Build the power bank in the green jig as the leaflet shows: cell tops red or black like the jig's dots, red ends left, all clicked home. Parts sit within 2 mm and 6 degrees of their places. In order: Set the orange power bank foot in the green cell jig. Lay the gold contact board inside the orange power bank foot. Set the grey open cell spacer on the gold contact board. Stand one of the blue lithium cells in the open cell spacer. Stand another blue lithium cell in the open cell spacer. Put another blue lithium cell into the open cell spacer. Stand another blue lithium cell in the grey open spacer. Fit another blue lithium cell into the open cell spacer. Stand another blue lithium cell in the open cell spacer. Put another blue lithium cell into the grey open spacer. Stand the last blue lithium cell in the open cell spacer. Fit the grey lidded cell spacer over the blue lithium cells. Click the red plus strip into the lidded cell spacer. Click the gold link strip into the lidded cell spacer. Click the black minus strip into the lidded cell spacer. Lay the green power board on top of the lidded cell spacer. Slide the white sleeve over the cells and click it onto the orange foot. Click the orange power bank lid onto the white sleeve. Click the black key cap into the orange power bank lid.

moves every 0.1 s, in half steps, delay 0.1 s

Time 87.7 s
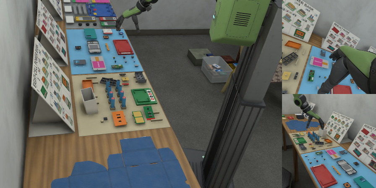C536 R495668632500600500400500508096t515488623i521606624m504606625r487607622e548554644

hold
Rm500498500
Ri498500500m500481499r500489501
Ri496500500m500456485r500458494
Ri495500500m502444462r502436467
Rm502457456r503448447
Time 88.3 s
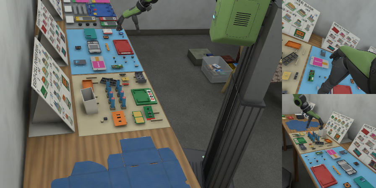C536 R495668632500600500400500508087t515488623i518605624m504574618r487579621e548554644

Ri498500500m502481467r502476456
Rr501495477
Rm500499493r500499493
Rm500500496r500500495
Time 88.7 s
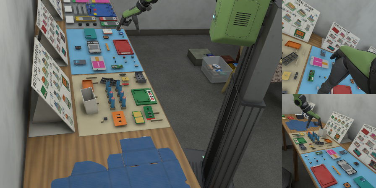C536 R495668632500600500400500508072t515488623i516605624m506544579r490540571e548554644

hold
R500498503
R499494508498502501500
R497490515497504502500
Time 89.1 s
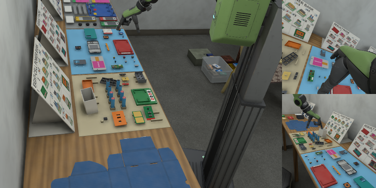C536 R495668633500600500400500508072t515488623i516605624m506544575r490540567e548554645

R494484522496504505500
R490478530499506508500
R483472541501508514500
R478464553503510518500
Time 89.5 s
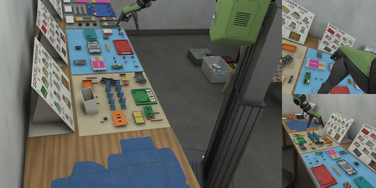C536 R492664639494600498401494512072t515488623i516605624m506544575r490540566e553554650

R478458563504510522500
R480456572506512524500
R484454581506516524500
R489454587507518525500
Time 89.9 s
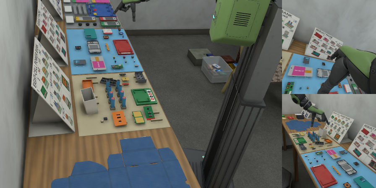C536 R487654653478597503405478520072t515488623i516605624m506544575r490540566e564556659

R496454589507520525500
R501458593507522525500
R509464597507522522500
R516472596507524522500
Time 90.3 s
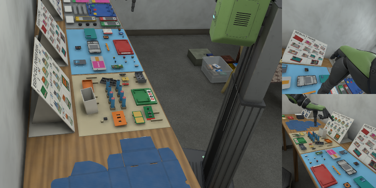C536 R486645674461591512415459533072t515488623i516605624m506544575r490540566e580563669

R524480593506526521500
R529492589503528518500
R533504585501530517500
R537514577500530513500
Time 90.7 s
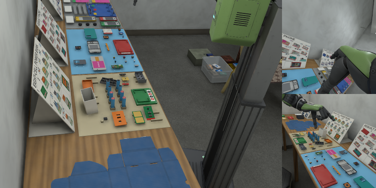C536 R491641695452585524429447547072t515488623i516605624m506544575r490540566e596578676

R541524579503532508500
R553528604513540500500
R571532630521548488500
R586542633523550474500
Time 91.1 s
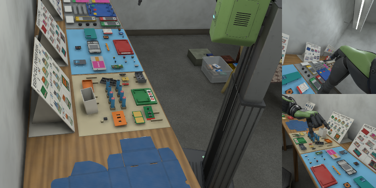C536 R502647717458581541447441561072t515488623i516605624m506544575r490540566e606598677

R594554617517548464500
R595562593511544459500
R595564570503538455500
R592562553499532453500
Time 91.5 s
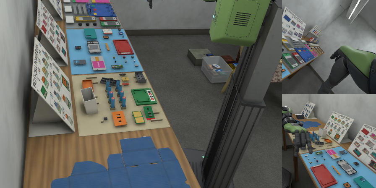C536 R524660741499582557454449572072t515488623i516605624m506544575r490540566e607618673

R587564537493526455500
R577564521490522457500
R569562507487518460500
R558558496483514462500
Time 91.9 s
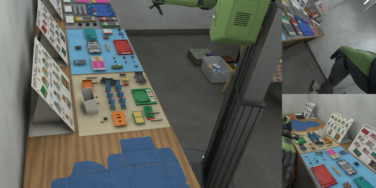C536 R541673748532580550454467582072t515488623i516605624m506544575r490540566e602628669

R547552489483510468500
R539546485484508472500
R533540484484506477500
R523532484488504481500
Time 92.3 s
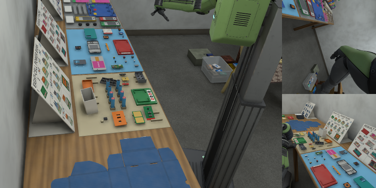C536 R554686745557574535456492590072t515488623i516605624m506544575r490540566e598634665

R517522487490502487500
R511512491493502491500
R504506495
R500502497
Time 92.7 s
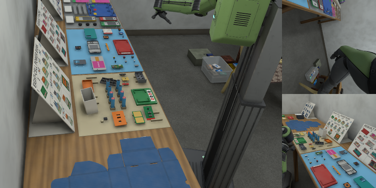C536 R558690742565571529457502590072t515488623i516605624m506544575r490540566e595636664

hold
hold
B500500504
B500500517
B500500535
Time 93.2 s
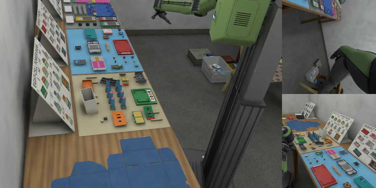C536 R556691742564571529457502590072t515488623i516605624m506544575r490540566e595636663

R496498498 B500500548
R495498496 B500500549
B500500539
B500500520
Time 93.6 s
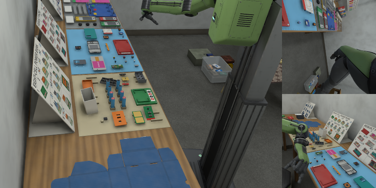C536 R530690731560571538445502583072t515488623i516605624m506544575r490540566e580636659

B499500507
R505502504 B497500508
B495500518
R499498498 B493500529
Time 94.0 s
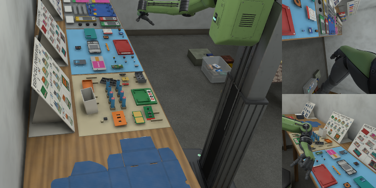C536 R525691728558571540442502581072t515488623i516605624m506544575r490540566e576636658

B491500537
R498498497 B488500545
B486499553
B484499560
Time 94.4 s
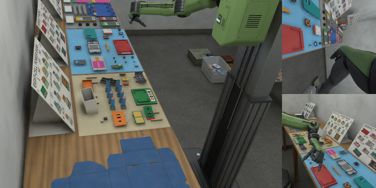C536 R508691716553571547432502574072t515488623i516605624m506544575r490540566e568636653

B483499565
R498500497 B482499570
R499500498500498500500 B481499574
B480498577
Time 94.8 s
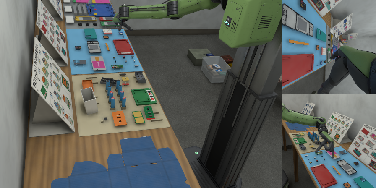C536 R483691691542571556419502558072t515488623i516605624m506544575r490540566e556636642

R502498499 B479498580
B478498581
B479498579
B479498579
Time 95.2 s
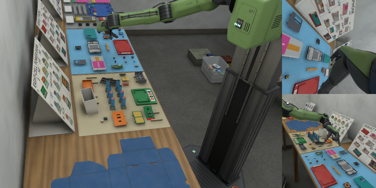C536 R462690655527571565407502536072t515488623i516605624m506544575r490540566e545636627

B480498577
B481498573
B482499569
B483499564
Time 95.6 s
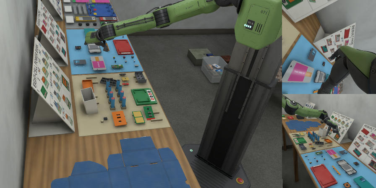C536 R450690617511571570401502513072t515488623i516605624m506544575r490540566e537636608

R500500503 B484499559
B486499554
B489499545
B491499538
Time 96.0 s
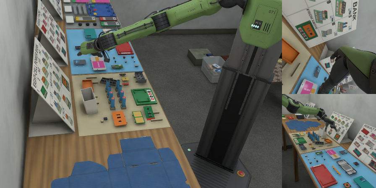C536 R447690589499571571400502496072t515488623i516605624m506544575r490540566e534636594

R500502500 B492499528
B494499520
R500500503500502500500 B497499511
R500500503
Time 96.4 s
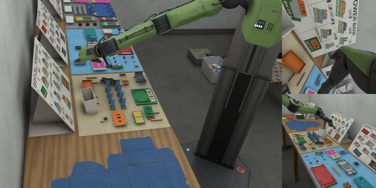C536 R448691576493571570401502488072t515488623i516605624m506544575r490540566e534636586

hold
hold
hold
hold
